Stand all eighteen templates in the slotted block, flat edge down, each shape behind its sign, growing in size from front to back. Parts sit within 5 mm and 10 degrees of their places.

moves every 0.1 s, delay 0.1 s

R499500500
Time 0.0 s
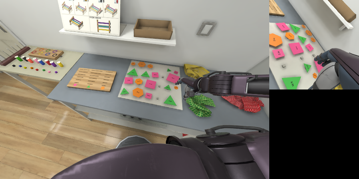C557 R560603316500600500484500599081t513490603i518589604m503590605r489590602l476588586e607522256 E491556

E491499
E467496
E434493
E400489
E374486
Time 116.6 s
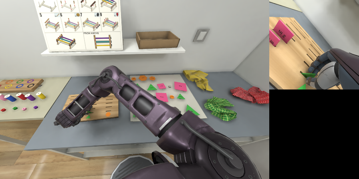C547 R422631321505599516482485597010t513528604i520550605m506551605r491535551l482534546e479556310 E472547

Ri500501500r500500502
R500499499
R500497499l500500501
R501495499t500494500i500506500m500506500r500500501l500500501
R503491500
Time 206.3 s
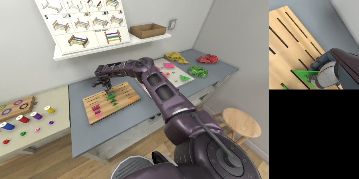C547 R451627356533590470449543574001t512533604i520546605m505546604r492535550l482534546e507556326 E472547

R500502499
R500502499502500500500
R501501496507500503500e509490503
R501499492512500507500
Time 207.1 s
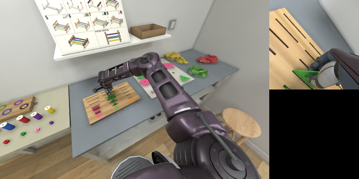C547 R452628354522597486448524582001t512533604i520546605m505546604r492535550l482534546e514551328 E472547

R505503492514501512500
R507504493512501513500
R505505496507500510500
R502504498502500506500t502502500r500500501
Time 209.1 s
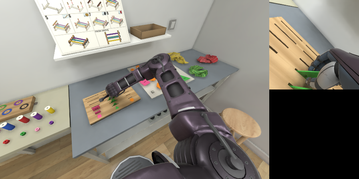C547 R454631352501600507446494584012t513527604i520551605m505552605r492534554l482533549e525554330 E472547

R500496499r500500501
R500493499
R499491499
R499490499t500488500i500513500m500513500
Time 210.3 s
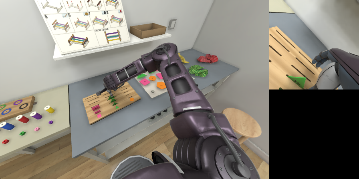C547 R454617352501600507446494584063t513501604i520577605m505576605r492534555l482533550e527544329 E472547

Rt500501500
hold
hold
B500494506
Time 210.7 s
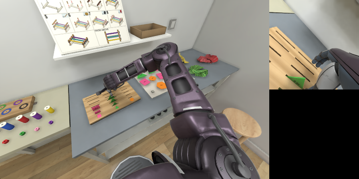C547 R454617352501600507446494584062t513502604i520577605m505576605r492534555l482533550e527543329 E472547

B502482520
B504468536
R502500501 B505458547
B505456549
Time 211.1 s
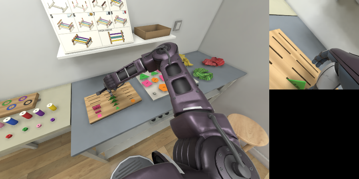C547 R454617352501600507446494584062t513502604i520577605m505576605r492534555l482533550e528543328 E472547

B504463541
B503478525
B501490512
B499487516
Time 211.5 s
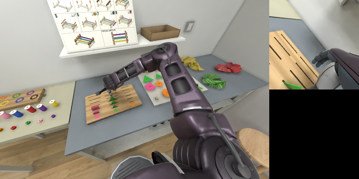C548 R453617351500600507446495584062t513502604i520577605m505576605r492534555l482533550e525543327 E472547

B498474530
R504499501500500501500 B498461544
B498456548
B498460543
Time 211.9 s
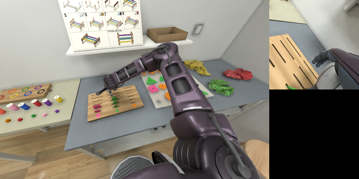C547 R454617352500600507446494584062t513502604i520577605m505576605r492534555l482533550e527543328 E472547

B498473530
B499487514
B498489513
B495478525
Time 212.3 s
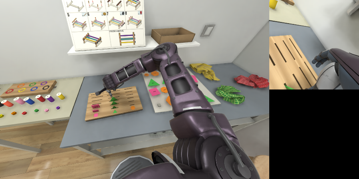C547 R453617351500600507446494584062t513502604i520577605m505576605r492534555l482533550e526543328 E472547

R503500500 B491464541
B490457548
B491459546
B493469534
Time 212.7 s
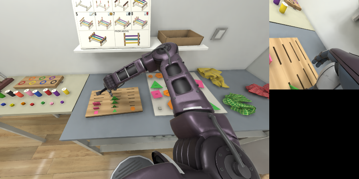C547 R454617352500600507446494584062t513502604i520577605m505576605r492534555l482533550e526543328 E472547

B496484518
B496489513
B492481524
B487466541
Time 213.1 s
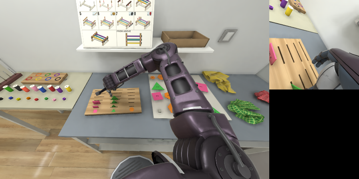C547 R454617351501600507446494584062t513502604i520577605m505576605r492534555l482533550e528543329 E472547

B484458550
B484460547
B487470535
B493485518
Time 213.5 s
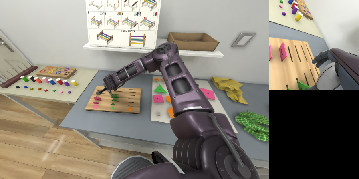C547 R453617352500600507446494584062t513502604i520577605m505576605r492534555l482533550e525543328 E472547

B494490514
B489482525
B481468541
B476460550
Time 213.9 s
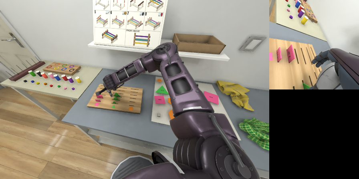C547 R455617352501600507446495584062t513502604i520577605m505576605r492534555l482533550e529543329 E472547

B476462547
B483473535
B492488517
hold
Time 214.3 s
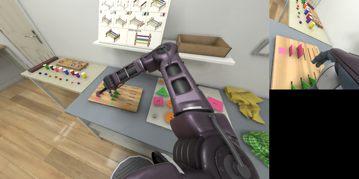C547 R453616352500600507446494584062t513502604i520577605m505576605r492534555l482533550e525543329 E472547

hold
hold
hold
hold
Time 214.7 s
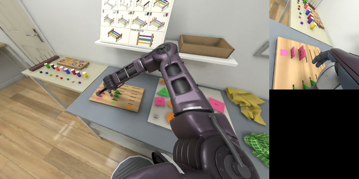C547 R454617352500600507446494584062t513502604i520577605m505576605r492534555l482533550e527543329 E472547

hold
hold
R507500499500502500500
R518500500500504500500
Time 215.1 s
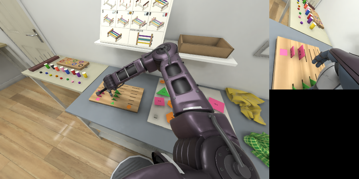C547 R454617352500600507446494584062t513502604i520577605m505576605r492534555l482533550e527543329 E472547

R532501502499506500500
R541502503498508499500
R550503503498510499500
R555503503498511499500e550508493
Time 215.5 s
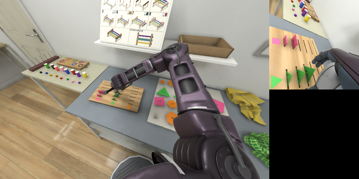C547 R467618353501600505454496589062t513502604i520577605m505576605r492534555l482533550e536543329 E472547

R558503503498512500500e552511490
R558503503498512499500e550510487
R559503504498512499500e552512482
R558505504498512499500
